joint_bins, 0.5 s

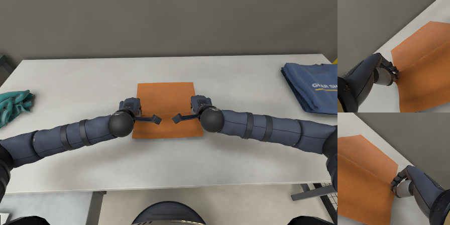R joints 54 40 -85 116 7 -73 82, 528 -106 854, 25 1 -97, 97 5 25, 0, tips 13 44 122, 16 59 125, 4 60 125, -13 53 122, -27 55 109. L joints 46 41 -76 119 3 -79 81, 516 130 856, 25 1 -97, -97 -5 -25, 0, tips 17 -38 124, 23 -54 127, 2 -50 125, -12 -47 122, -28 -48 109. Torso joints 706. Base. Head 0 54. Camera 123 0 1408, 59 0 -81, 0 -100 0

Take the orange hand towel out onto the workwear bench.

121 124 126 114 112 139 133 0 128 128 128 128 128 128 128 128 128 128 128 128 128 128 128 123 124 125 114 114 140 133 0 128 128 128 128 128 128 128 128 128 128 128 128 128 128 128 128 128 128 128 128 128
